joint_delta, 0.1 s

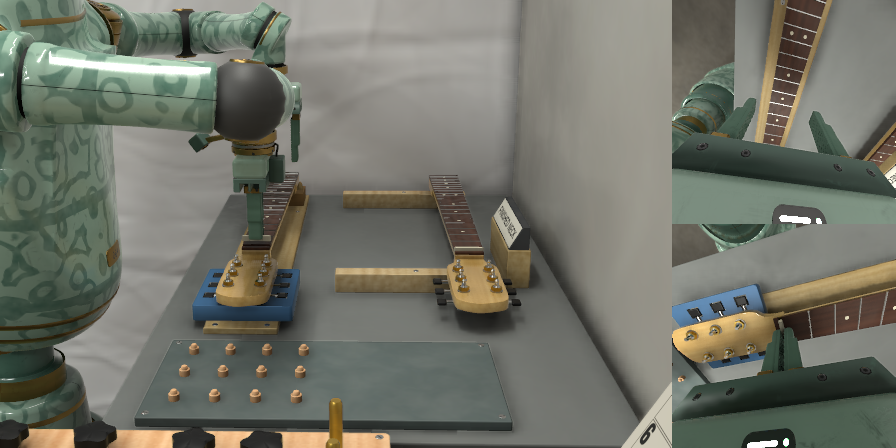R joints 91 -4 -97 97 -128 101 70, 343 95 73, 0 1 -100, 1 100 1, 4. L joints 80 76 -71 134 127 -116 6, 343 314 141, 0 0 -100, 100 0 0, 75. Torso joints 340. Base. Camera 502 -1183 469, -3 96 -29, 100 3 -1

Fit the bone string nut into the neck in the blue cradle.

R497501498502498498502497 B500500500
